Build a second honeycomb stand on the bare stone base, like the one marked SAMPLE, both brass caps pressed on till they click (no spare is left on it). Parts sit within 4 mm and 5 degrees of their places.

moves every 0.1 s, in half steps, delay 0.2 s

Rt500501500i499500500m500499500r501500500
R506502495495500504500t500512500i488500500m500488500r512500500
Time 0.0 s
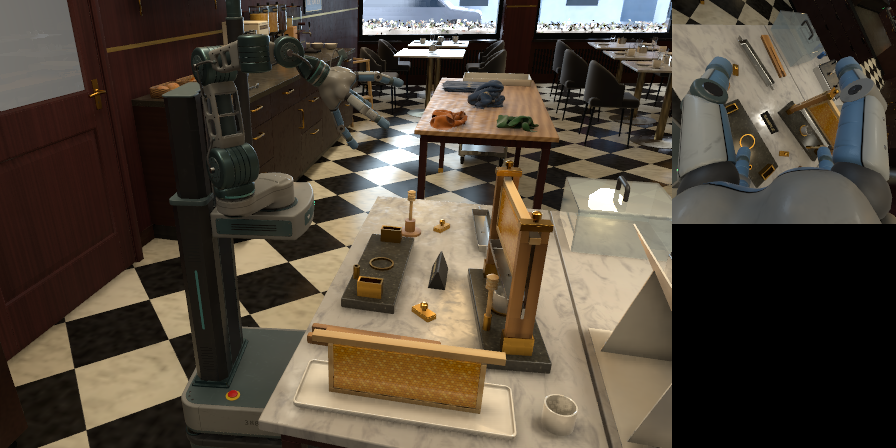C524 R524573579579559515516504401160t500407658i593500658m500593658r407500658e421546605

R518506487486498509500
R532510479479498515500t500511499i489500499m500489499r511500499
R538512476474498519500t500511499i490500499m500490499r510500499
R540508479474496522500t500512500i489500500m500489500r511500500
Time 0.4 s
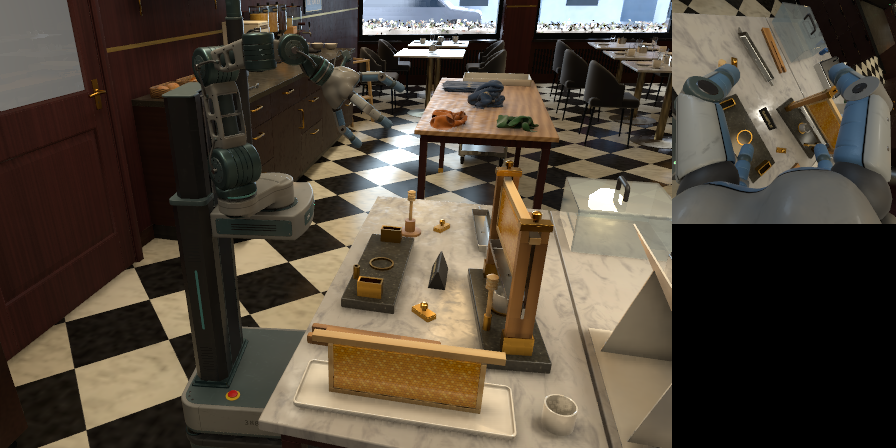C524 R526574577576563512517498402145t500418658i583500658m500583658r417500658e423546604

R540504485472494523500t500512500i488500500m500488500r512500500
R539500496474494525500t500513500i488500500m500488500r512500500
R536496509476494528500t500512500i488500500m500488500r512500500
R531494524482492528500t500512500i488500500m500488500r512500500
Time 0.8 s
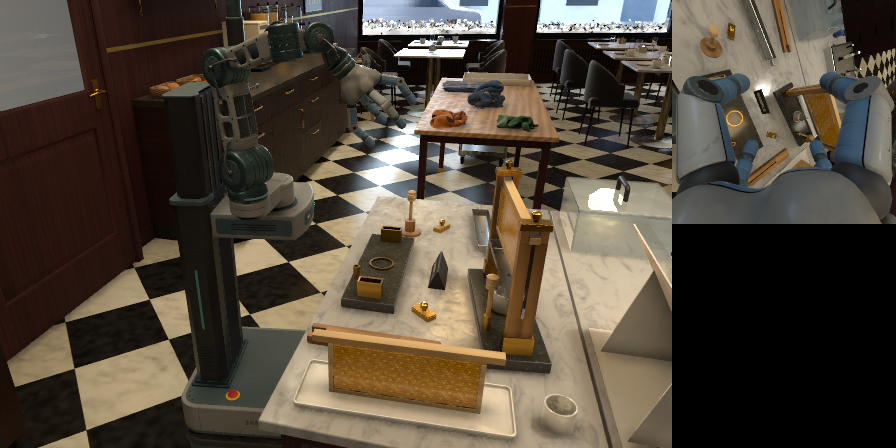C524 R534576573565576502523483404118t500433657i570500658m500570658r430500658e431546598

R523492540486490530500t500512500i488500500m500488500r512500500
R513490547492490528500t500512500i488500500m500488500r512500500
R506490539497492521500t500512500i488500500m500488500r512500500
R500492531499492514500t500512500i488500500m500488500r512500500e526496481
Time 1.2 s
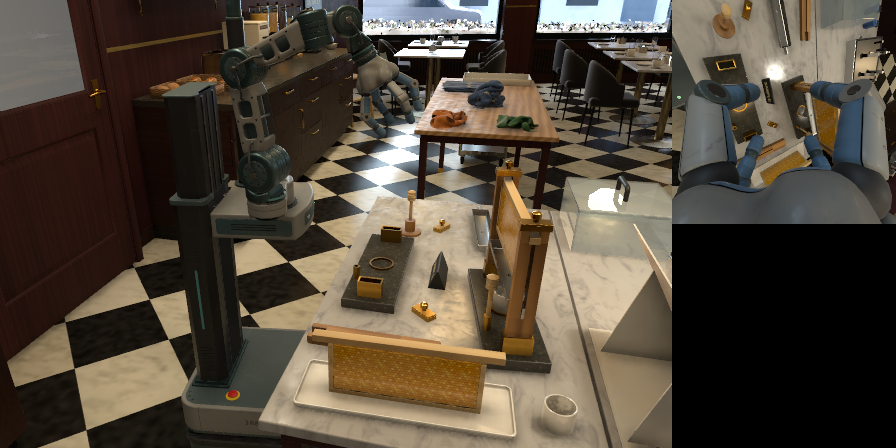C524 R540575579548587496534477409088t500448657i556500658m500556658r444500658e443546593

R497494534500492513500t500512500i488500500m500488500r512500500e517500489
R498496541502492514500t500512500i488500500m500488500r512500500
R499496545503492516500t500505500i487500500m500487500r513500500
R496496539503492513500t500505500i494500500m500494500r506500500
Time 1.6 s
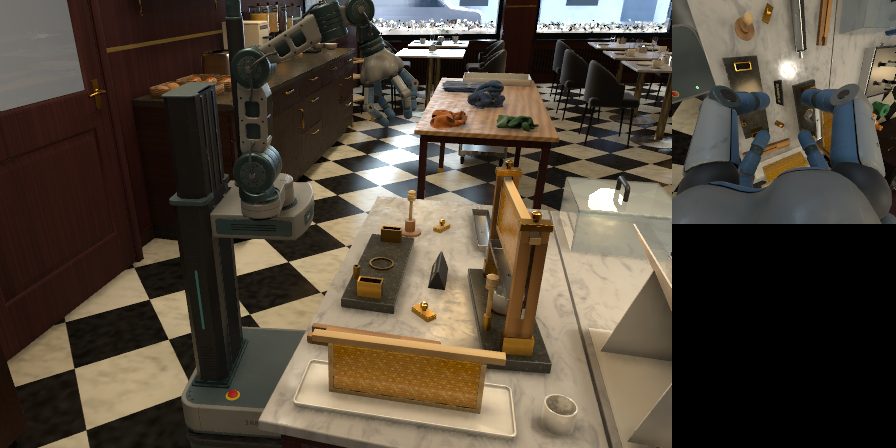C524 R539574587538593498541481411058t500464658i541500658m500541658r459500658e450545590

R495498525504494507500t500502500i494500500m500494500r506500500
Rt500504499i495500498m500495498r505500498
R500500500t500508497i488500496m500488496r512500496
Rt500500501i499500500m500499500r501500500
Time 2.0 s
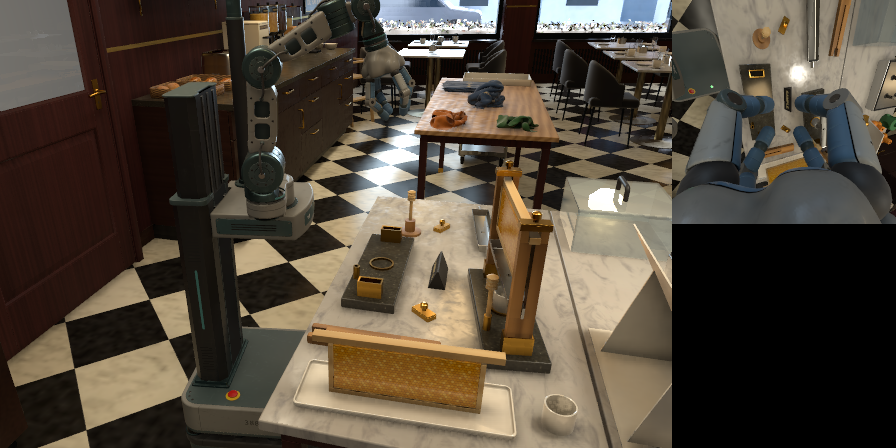C524 R538573593531595502547486413043t500470657i532500658m500532658r468500658e455545590

Rt500497501
R500494500e502494499
R500480500e500480500
R500464500e503466500
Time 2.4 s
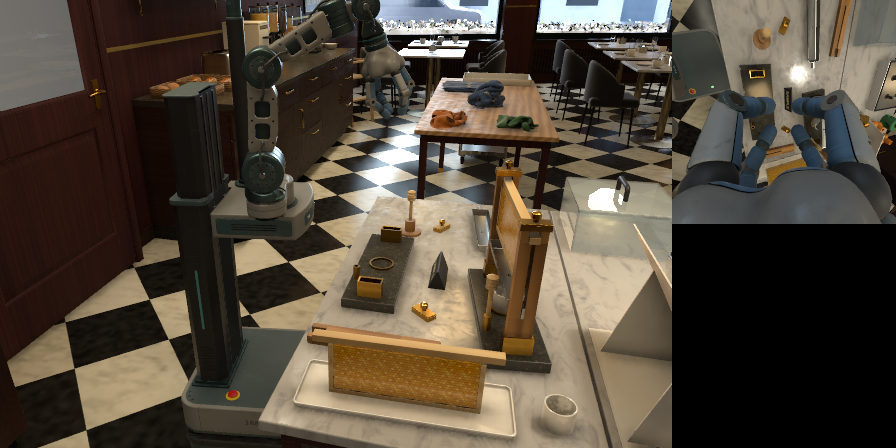C524 R538573593531595502547486413038t500471657i528500657m500528657r472500657e455545590

R500454500e506460501
R500454500e506460501
R502462499e500460500
R500480500e494468499
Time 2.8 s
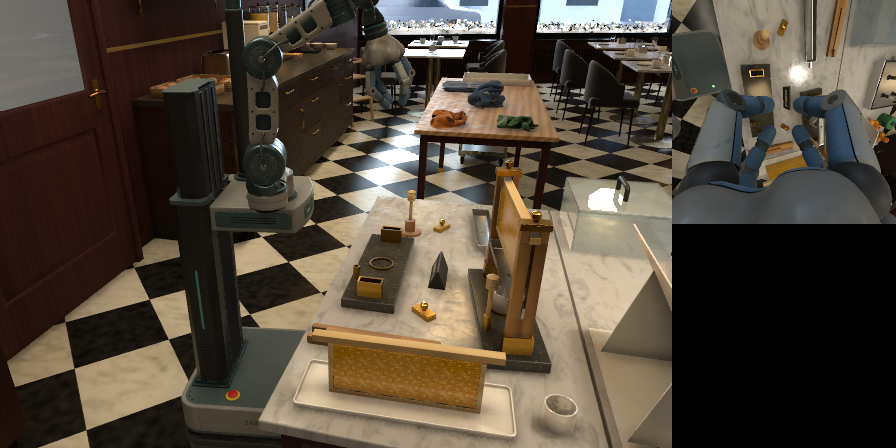C524 R538565593531595502547487413040t500470657i530500657m500530657r470500657e455540590

hold
hold
hold
hold
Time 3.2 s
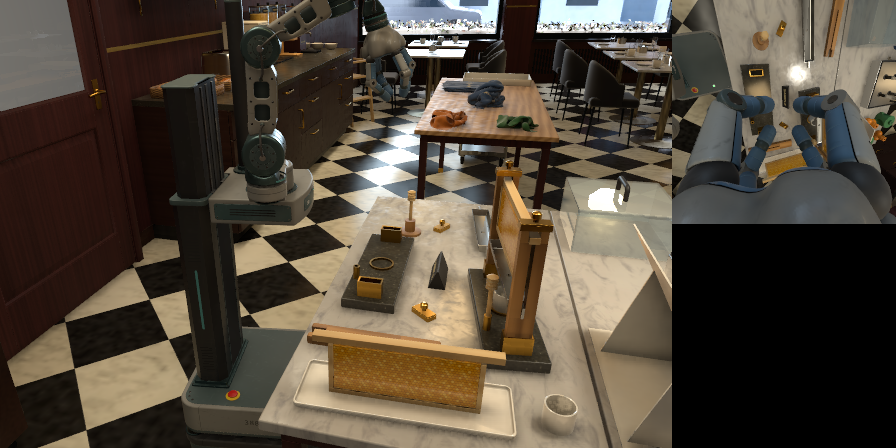C524 R538561593531595502547486413040t500470657i530500657m500530657r470500657e455533590

hold
R507528515498494501500
R516556528497488500500
R520568536497484500500
R518564537497484500500e496504514
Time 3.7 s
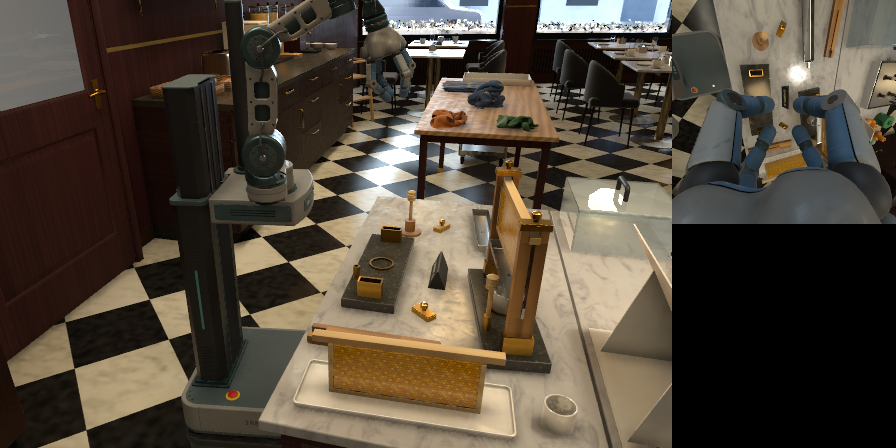C524 R539563594530595502548486413040t500470657i530500657m500530657r470500657e455534590

R518566540497484500500e502506514
R520578546496478498500e504506515
R524588548496474498500e509506511
R528594549496472498500e516506510
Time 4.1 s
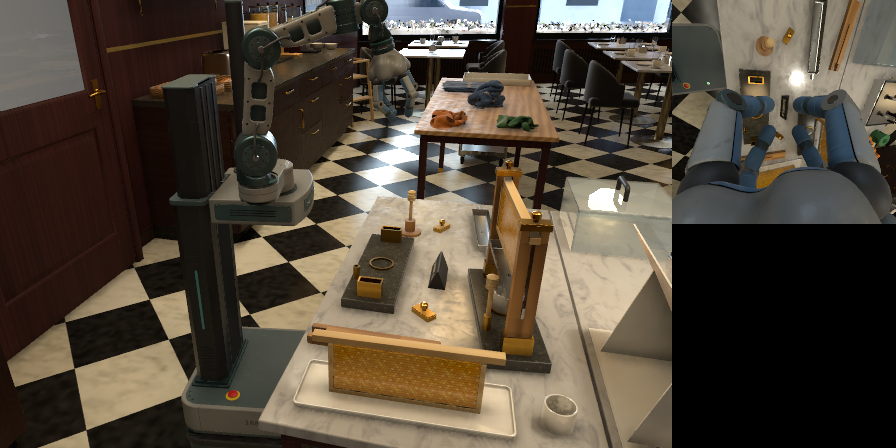C524 R543578602530595503558485420040t500470657i530500657m500530657r470500657e454534592

R527594551497472497500e523506512
R524594550497470497500
R525594549496470498500
R527594551496472498500
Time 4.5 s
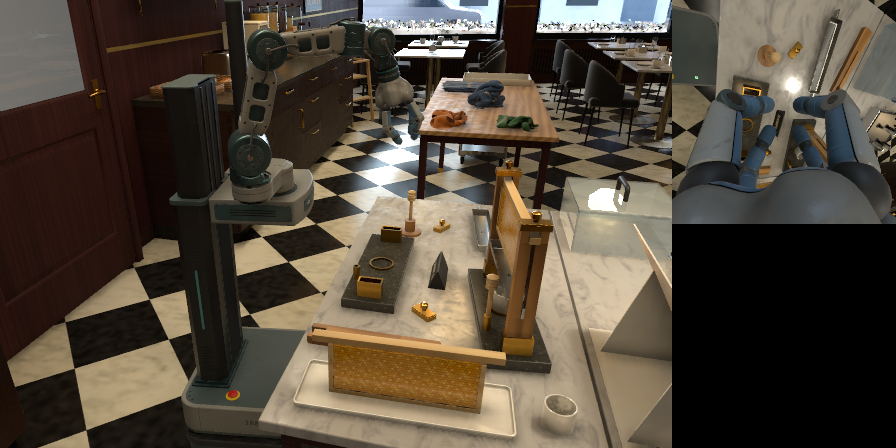C524 R548597612530595505572481433041t500470657i530500657m500530657r470500657e458536594

R527594551499474498500
R524594548499476498500
R522592542499478498500
R515580527499484498500e535524517
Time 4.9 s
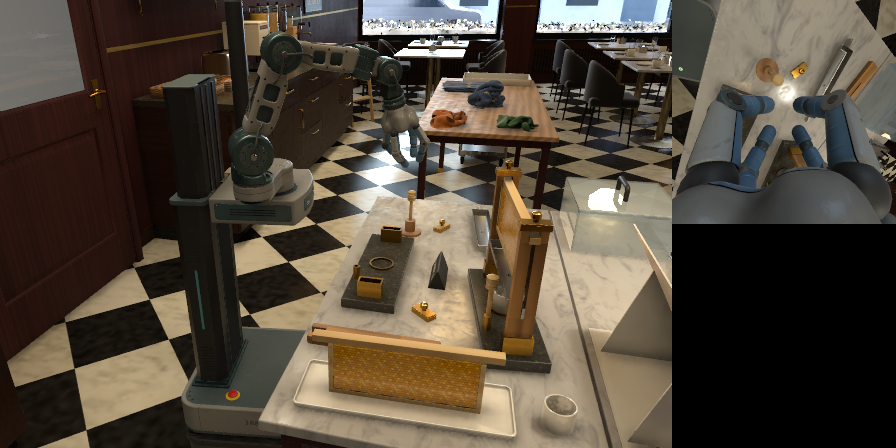C524 R554617622529595509584479449041t500470657i530500657m500530657r470500657e467538597

R506564513499492498500
R500534503
R500512500502498499500
hold
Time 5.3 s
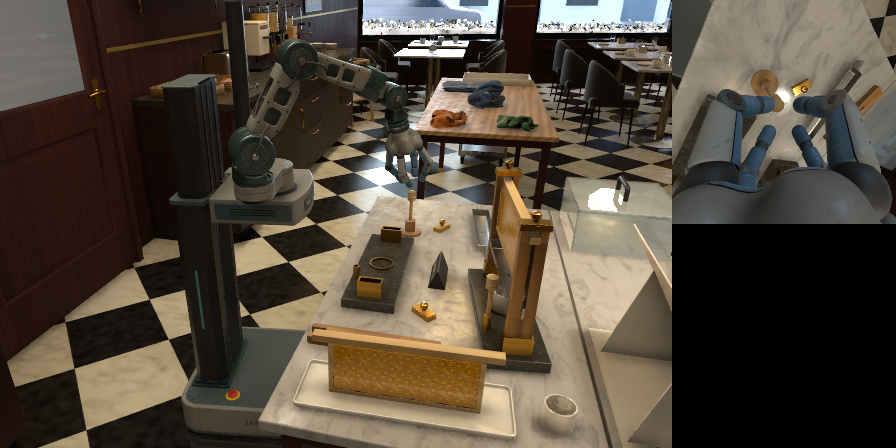C524 R557634628528595511589478459041t500470657i530500657m500530657r470500657e476543601

hold
R501502502
R506522501
R509544498
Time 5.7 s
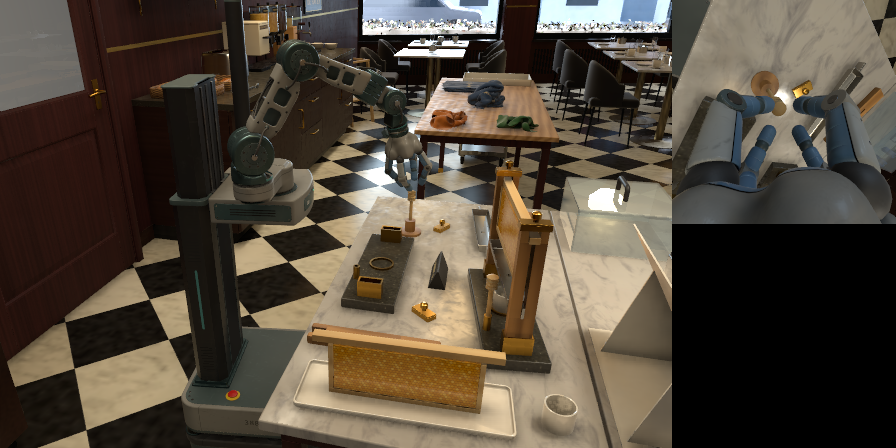C524 R557635628528595511589478460041t500470657i530500657m500530657r470500657e476543601

R506552498
R503542497
R500524500
R500508500
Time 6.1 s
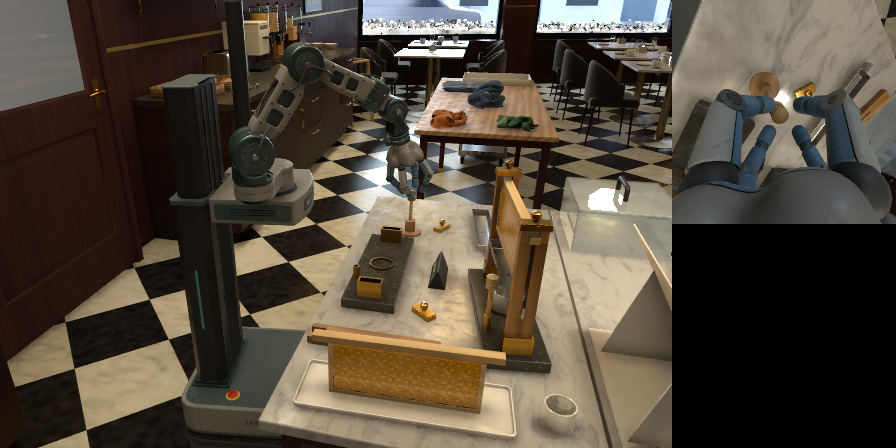C524 R558643628528595511589479460041t500470657i530500657m500530657r470500657e480545602

hold
hold
hold
Rt500505500i495500500m500495500r505500500
hold
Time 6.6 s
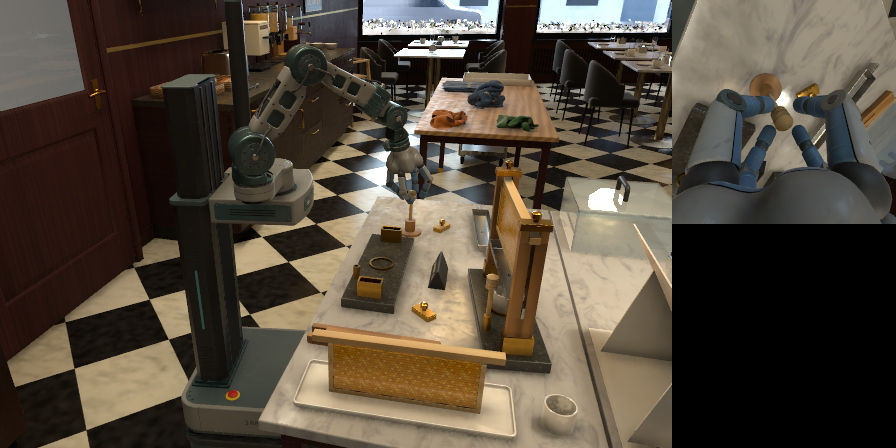C524 R558645628528595511589478460041t500470657i530500657m500530657r470500657e481546602

Rt500505500i495500500r505500500
Rt500505500i495500500m500495500r505500500
Rt500505500i495500500m500495500r505500500
Rt500505500i495500500m500495500r505500500
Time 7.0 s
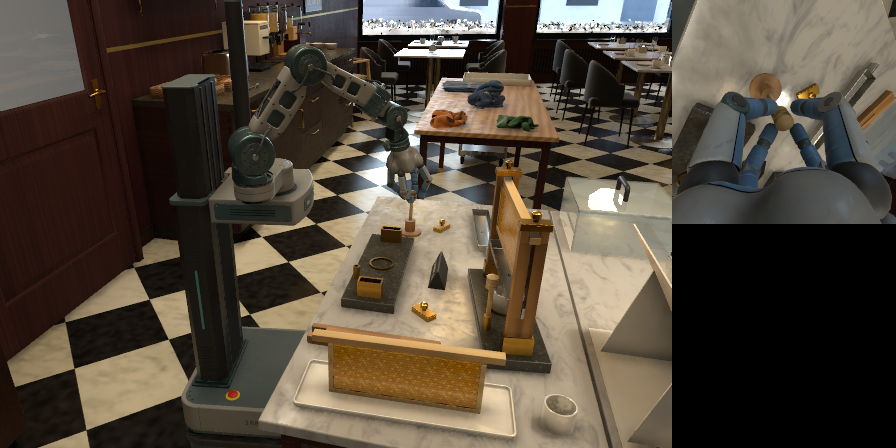C524 R558645628528595511589478460031t500475657i525500657m500525657r475500657e481546602

Rt500505500i495500500m500495500r505500500
Rt500501499i499500499m500498499r501500499
Rt500504497i493500496m500493496r507500496
Rt500508495i487500493m500487493r513500493
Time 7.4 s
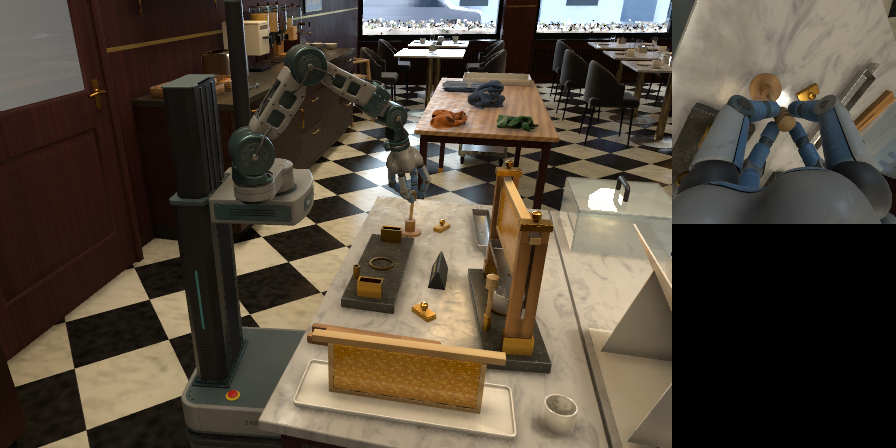C524 R558645628528595511589478460023t500479658i521500658m500522658r479500658e481546602

Rt500510495i485500492m500485492r515500492
Ri486500493m500486493r514500493
hold
Ri487500494
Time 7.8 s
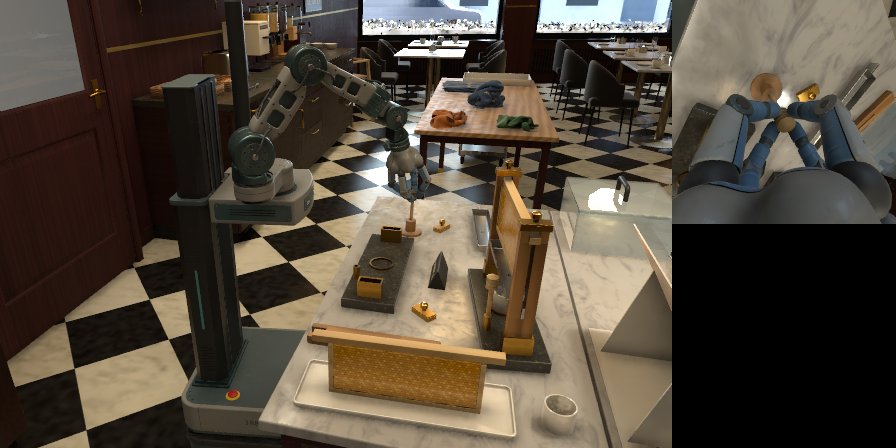C524 R558645628528595511589478460020t500480656i519500656m500520657r480500657e481546602

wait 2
R500484500
R499464498
R498444494
R493434488
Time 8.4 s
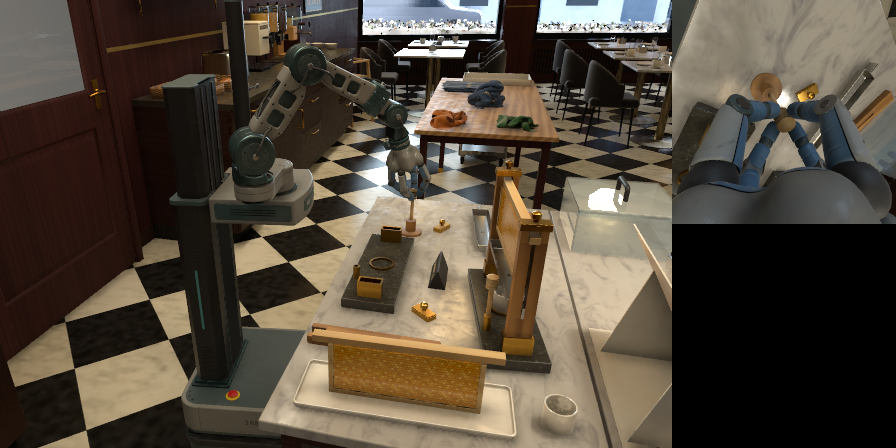C524 R558643628528595511589478460020t500480656i519500656m500520656r480500657e480546602

R479432465500508500500
R464440439498516501500
R452462418498522501500
R447484409498524501500e432488484
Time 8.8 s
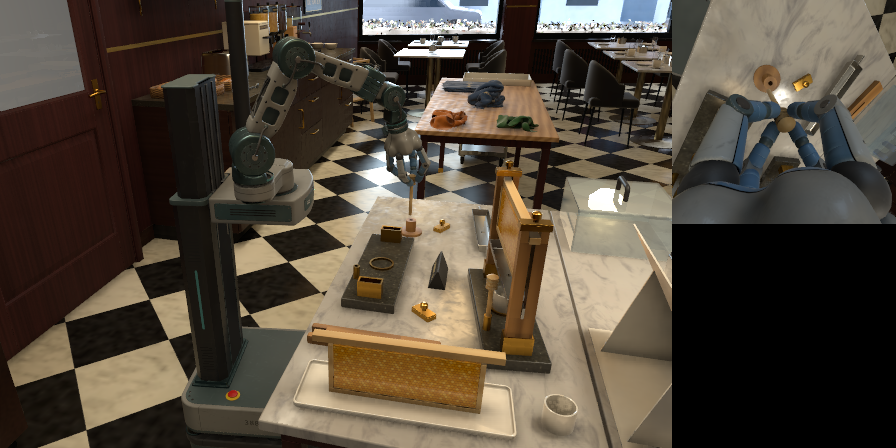C524 R555630623529595510587478456020t500480656i519500656m500520656r480500657e473541599

R446494404497528500500
R445494406497530500500
R447496406500532500500
R447498406500532500500
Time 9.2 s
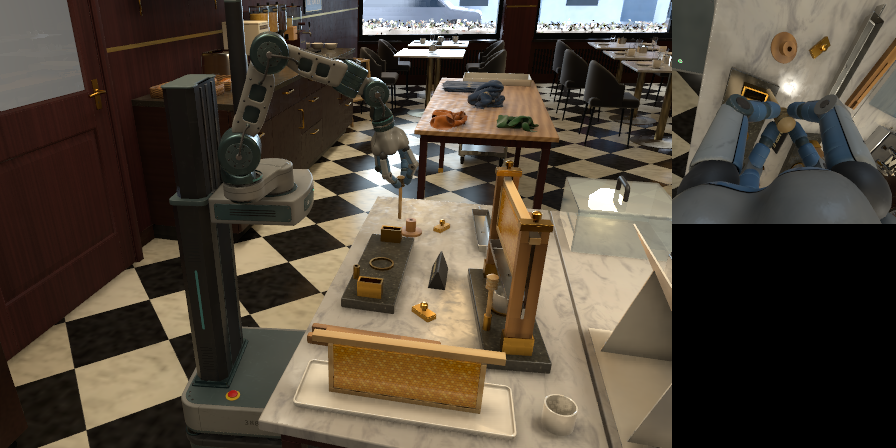C524 R544626604531595503578477441020t500480656i519500656m500520656r480500657e459538595

R445496406498532501500
R446494404498532501500
R447494406501532502500
R447496406501532502500
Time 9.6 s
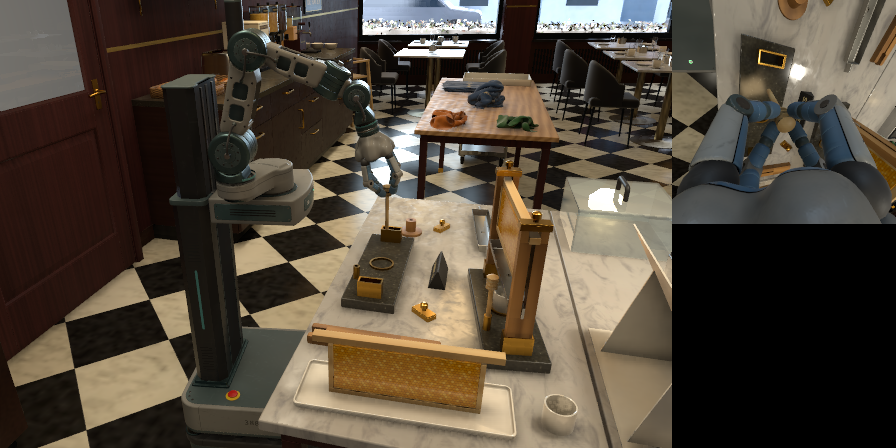C524 R532625583531595496562477425020t500480656i519500656m500520656r480500657e447535593

R447496406500530503500
R446496407500528503500
R446498407500526503500
R451504413498524501500
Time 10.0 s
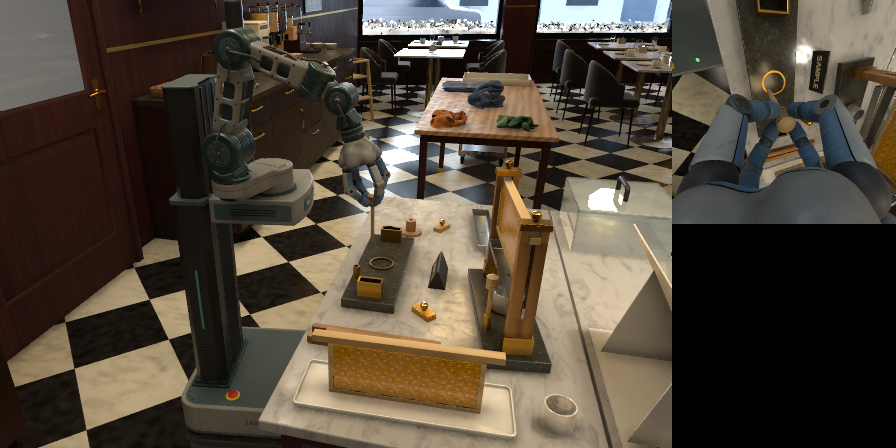C524 R521624563528595490544478413020t500480656i519500656m500520656r480500657e440535592

R467524439498518501500e501510494
R483540467497510500500
R492532491499504498500
hold
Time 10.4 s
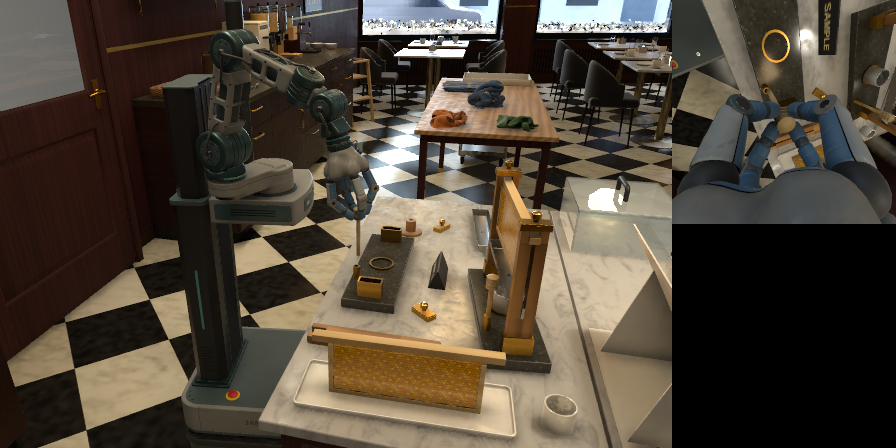C524 R512627547526596486530478407020t500480656i519500656m500520656r480500657e438536591

hold
hold
hold
R502502499500500503500
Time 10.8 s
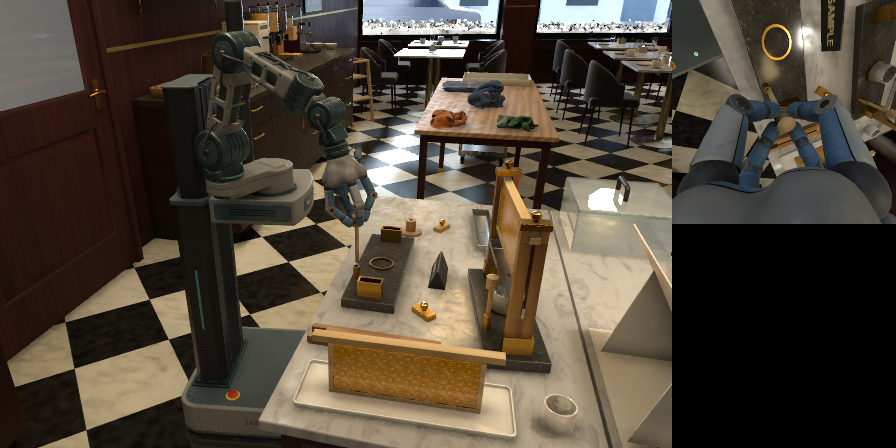C524 R512630547527595486529478407020t500480656i519500656m500520656r480500657e439536590

R502506499498498504500
R503510497
R502510499498498501500
R499510498
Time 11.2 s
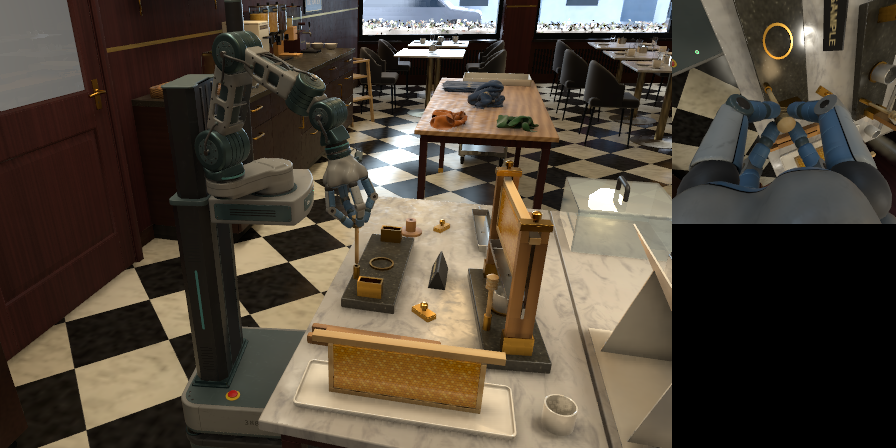C524 R512631547525596485530478407020t500480656i519500656m500520656r480500657e440537590

R498512501
R500512500
R500510500
R500510500
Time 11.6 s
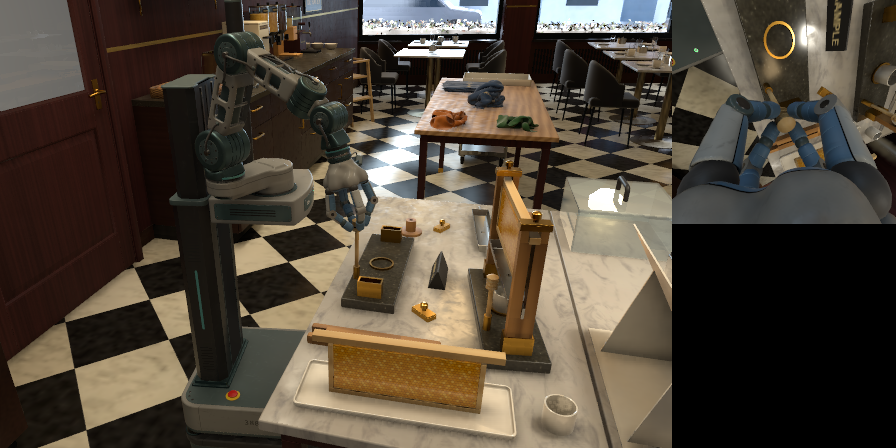C524 R512633547525596485531477408020t500480656i519500656m500520656r480500657e441537589

R498512501
R500512500
R500510500
R500510500
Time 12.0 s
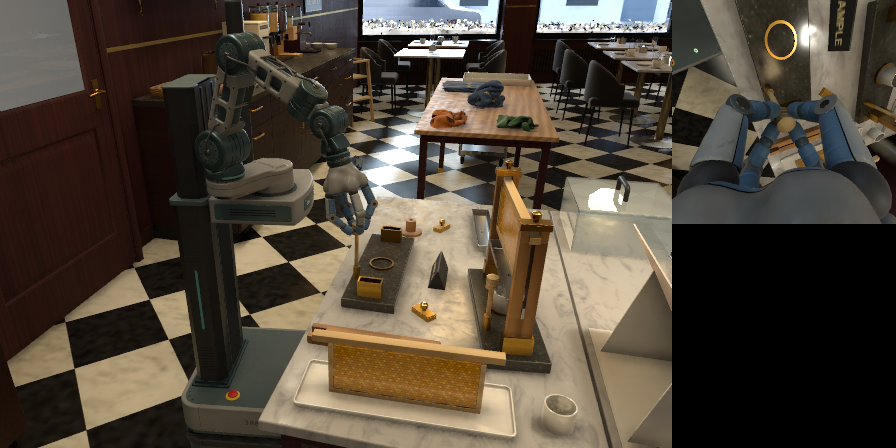C524 R512636547525596485531477408020t500480656i519500656m500520656r480500657e442537589

R500512500
R500512500
R500512500
R500510500
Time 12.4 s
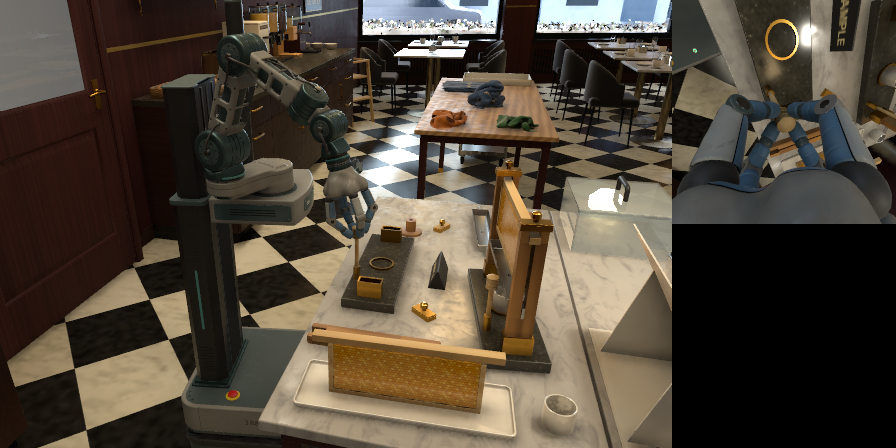C524 R512638546525596485531477408020t500480656i519500656m500520656r480500657e443538588

R500510500
R500510500
R500512500
R500508500
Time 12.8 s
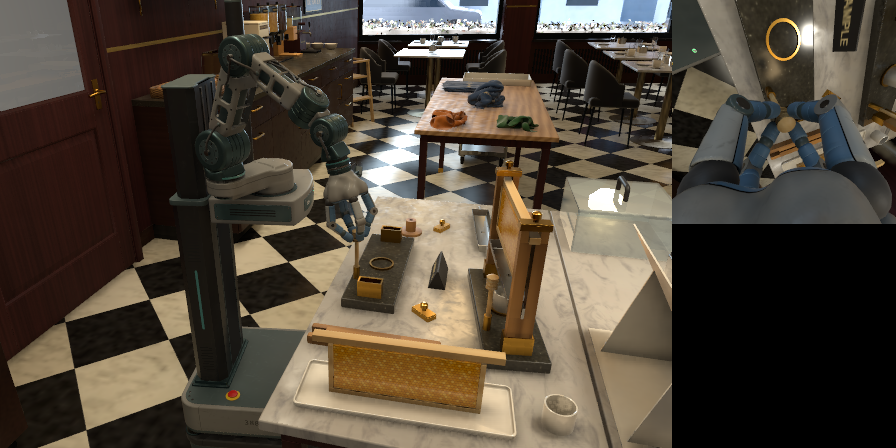C524 R512640546525596485531477408020t500480656i519500656m500520656r480500657e444538587

R500500500
R500498500
hold
hold
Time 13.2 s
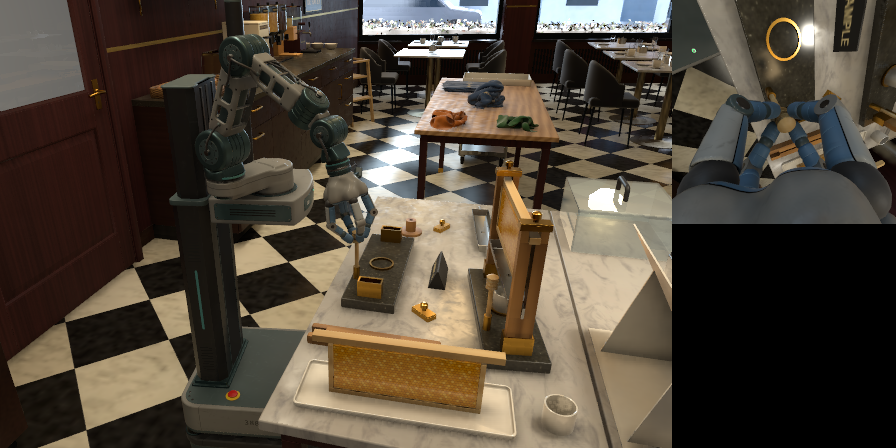C524 R512641546525596485531477408020t500480656i519500656m500520656r480500656e445538587

R500500500
hold
Rt500506498i491499496m499490496r510499496
Rt500502500i497500499m500497499r503500499
Rt500499500i501500500m500501500r499500500
Rt500497500i503500500m500503500r497500500
Rt500495500i506500500m500505500r495500500
Rt500493500i507500500m500507500r493500500
Rm500505500
hold
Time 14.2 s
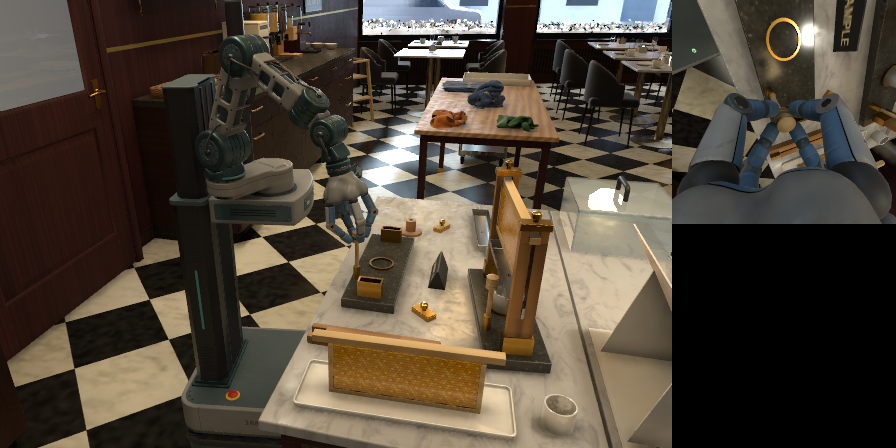C524 R512641546525596485531477408027t500477657i523500657m500523657r477500657e444538587

hold
Rt500500501
hold
hold
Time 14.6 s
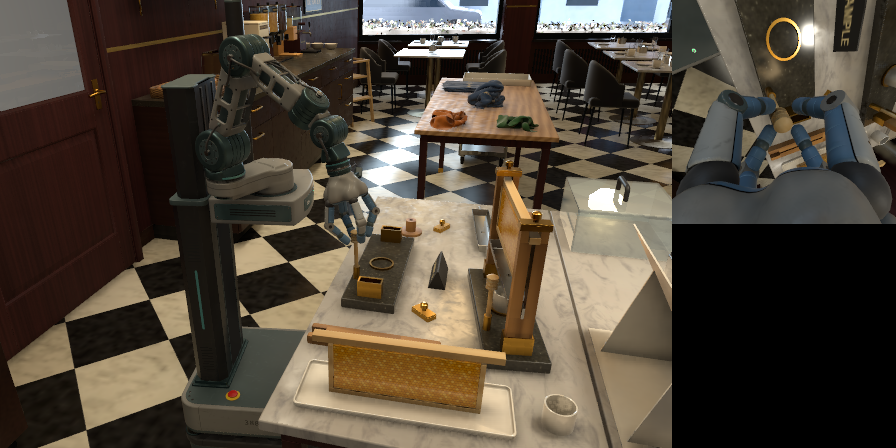C524 R512641546525596485531477408037t500472657i528500657m500528657r472500657e444538587

Ri500500501
Rt500499500i502500501m500502501r499500501
R500482500t500487500i513500501m500514501r487500501
R503454500t500483500i516500500m500517500r484500500
R520436493503506497500
R544434484506516495500
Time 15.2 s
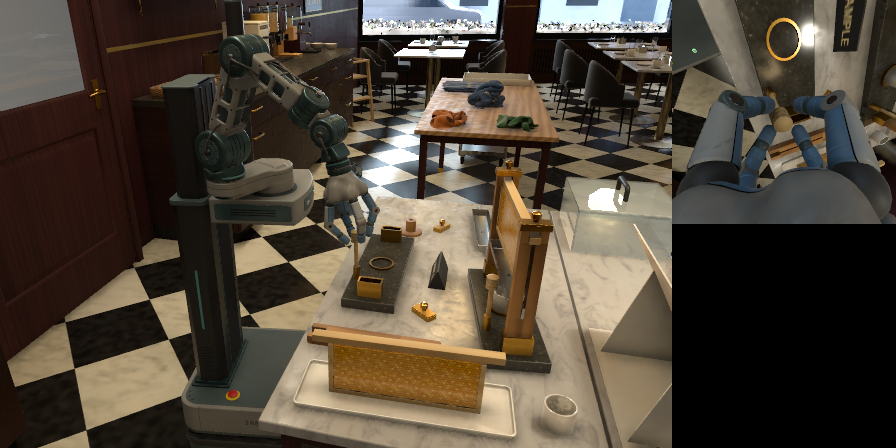C524 R512640546525596485531477408044t500468658i531500658m500531658r469500658e444538588

R566448476508524494500r497500500
R579466473508528491500
R582478470509530489500i501500500
R584480469511532491500
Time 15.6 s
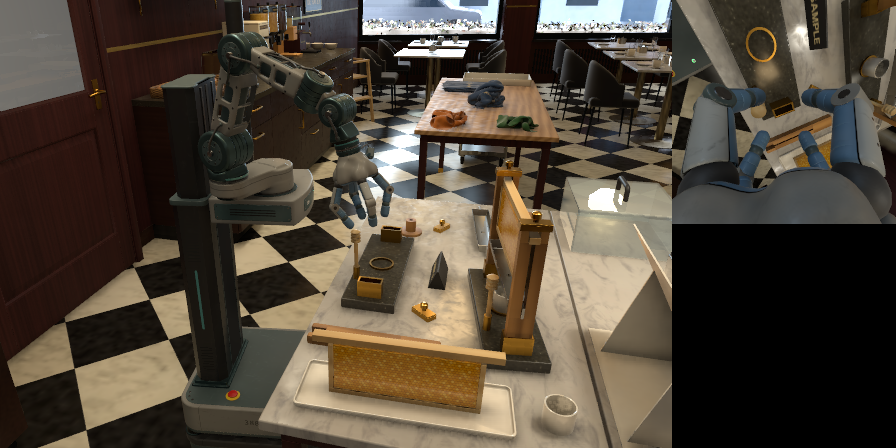C524 R520627543526595486521480404071t500455658i544500658m500545657r456500657e445537587

R576482473511528491500
R566484476509520492500
R544490484503512495500
R520496493500506497500
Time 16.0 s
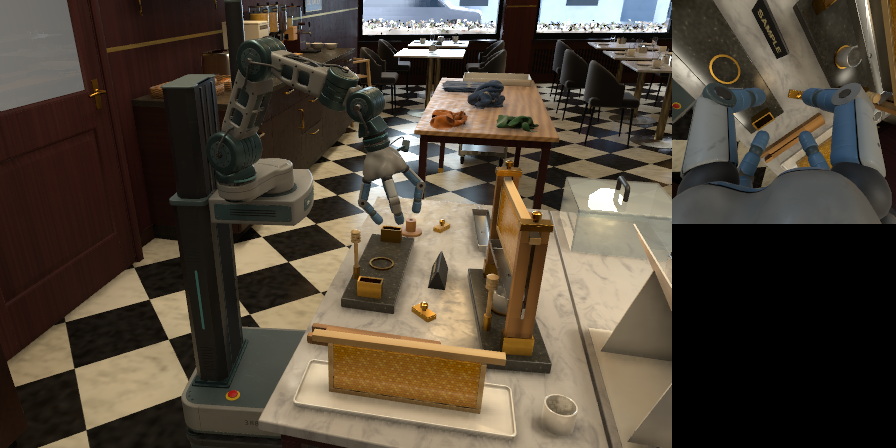C524 R537622537529595487498487401071t500455658i545500658m500545657r455500657e458540580

hold
R497498500
hold
hold
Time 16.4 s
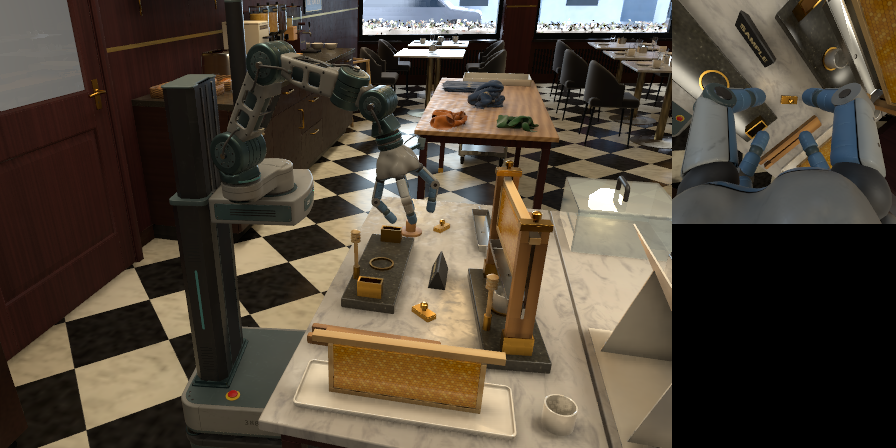C524 R543621536530594487492489401071t500455658i545500658m500545657r455500657e462541577

hold
B500500497
B500500490
B500500480
B500500470
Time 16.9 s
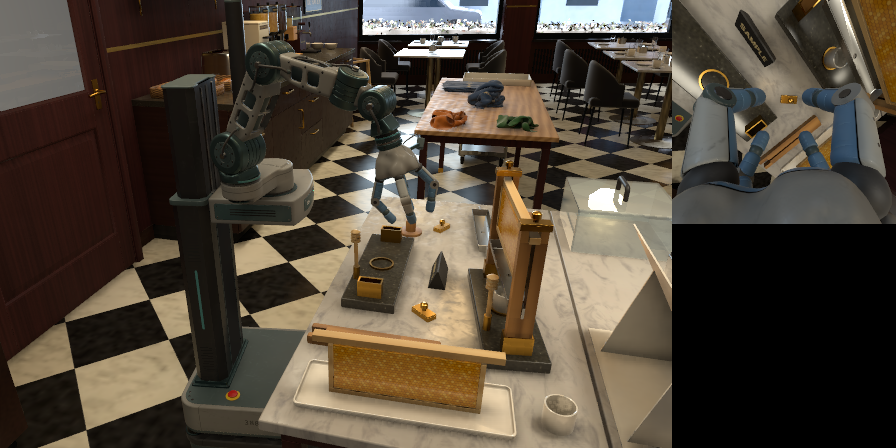C524 R543621535531594487492489401071t500455658i545500658m500545657r455500657e462541577

R499500498 B500500460
B500500452
B500500445
B500500438
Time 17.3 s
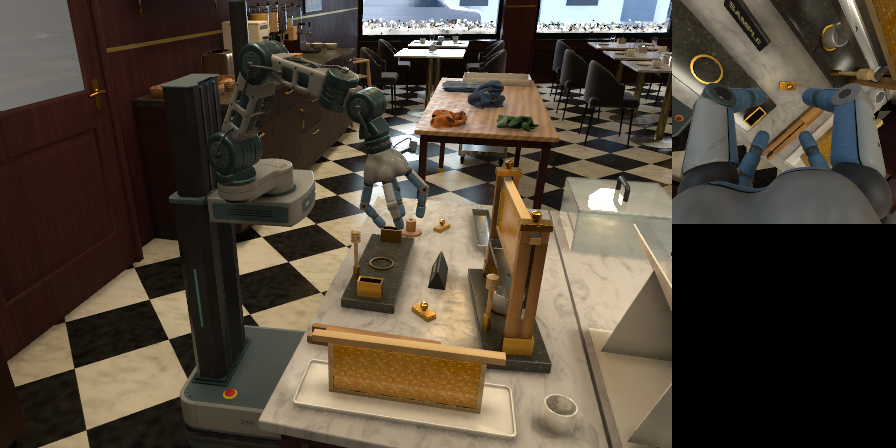C524 R534621526529594485483489402071t500455658i545500658m500545657r455500657e457541575

R499500498 B500500432
B500500428
B500500424
B500500421
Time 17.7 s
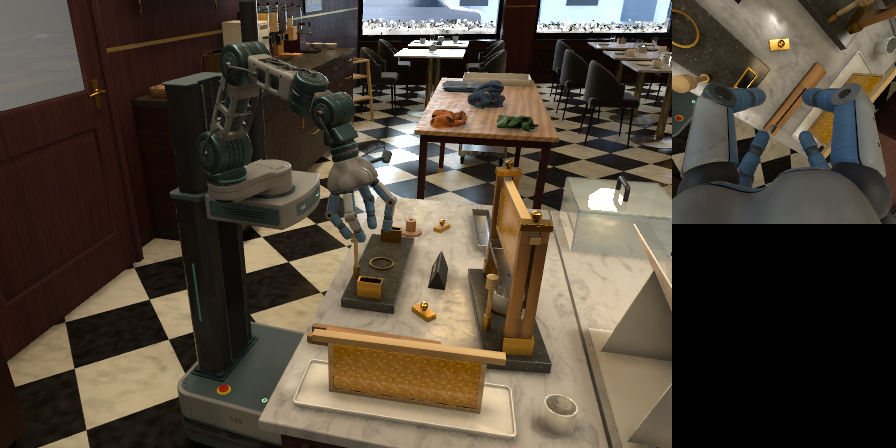C524 R512621510526594479466489407071t500455658i545500658m500545657r455500657e446541572

B500500419
B500500419
B500500421
B500500423
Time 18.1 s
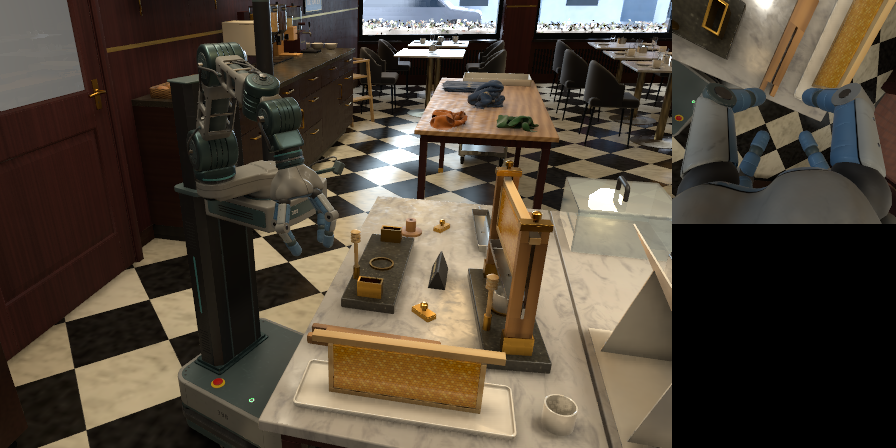C524 R481621495521594474445489417071t500455658i545500658m500545657r455500657e431541571

B500500427
B500500432
B500500438
B500500444
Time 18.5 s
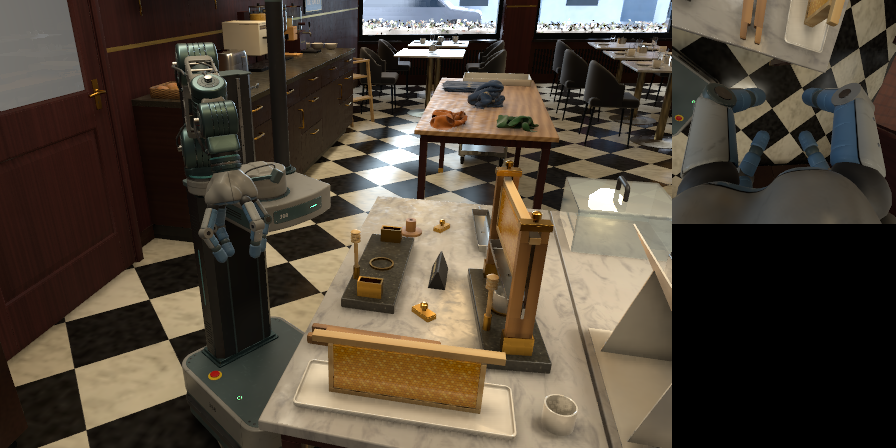C524 R447621488514594470427489433071t500455658i545500658m500545657r455500657e417541574

B500500452
B500500461
R503500500 B500500470
B500500480
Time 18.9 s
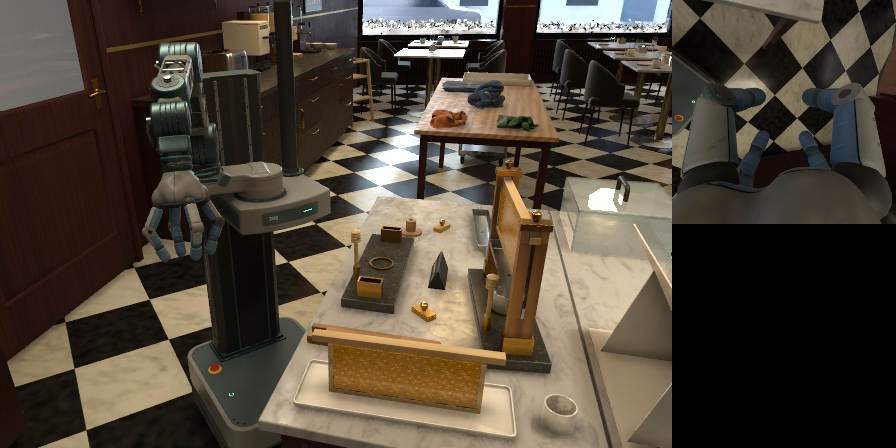C524 R422621488509594468416489446071t500455658i545500658m500545657r455500657e407541578

B500500490
R503500500 B504500497
B515500500
R503500497 B531500501
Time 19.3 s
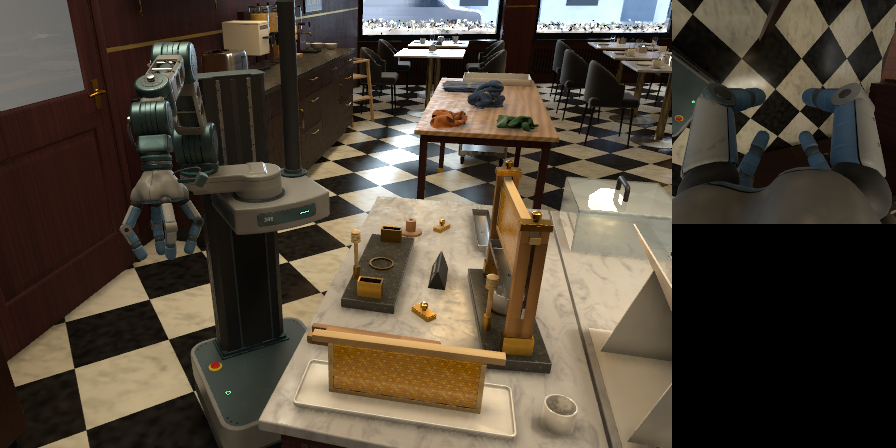C524 R413621489506594467413489452071t500455658i545500658m500545657r455500657e403541580

R503502495 B544500501
B551500500
B552500500
B547500500
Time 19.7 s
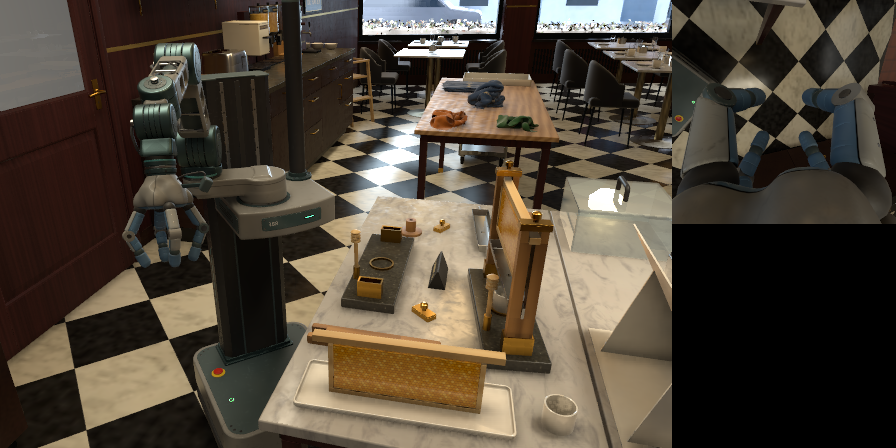C524 R419621479506594467413489452071t500455658i545500658m500545657r455500657e409541570

B537500500
B523500499
hold
B502500500
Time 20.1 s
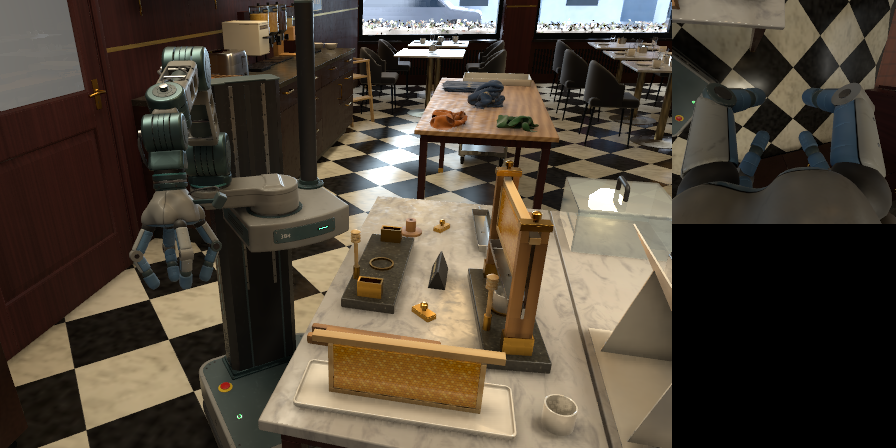C524 R428621460506594468413489452071t500455658i545500658m500545657r455500657e418541552

hold
B502500500
B504500500
B505500500
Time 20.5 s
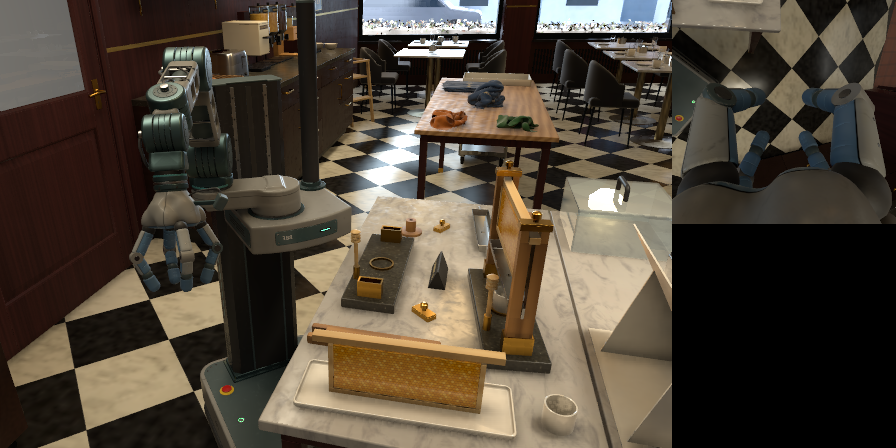C524 R429621459506594467413489452071t500455658i545500658m500545657r455500657e419541549

B505500500
B506500500
B508500500
B508500500
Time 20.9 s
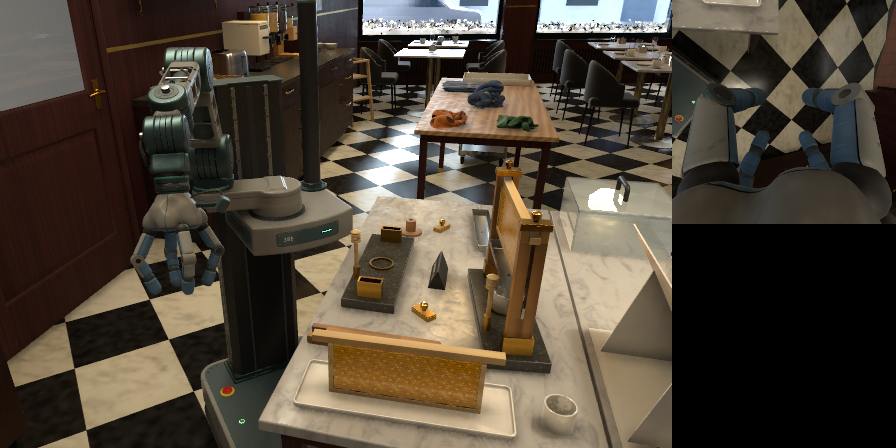C524 R430621457506594467413489452071t500455658i545500658m500545657r455500657e420541548

B509500500
B509500500
B510500500
B510500500
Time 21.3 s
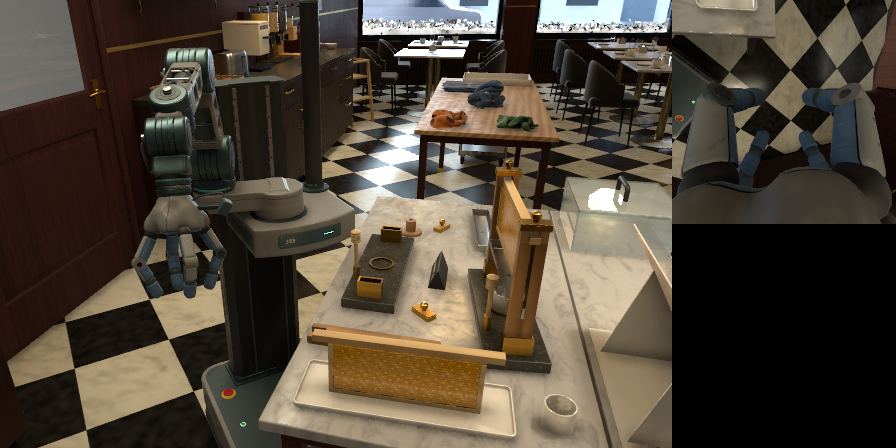C524 R431621454506594467413489452071t500455658i545500658m500545657r455500657e422541544

B510500500
B510500500
B511500500
B511500500
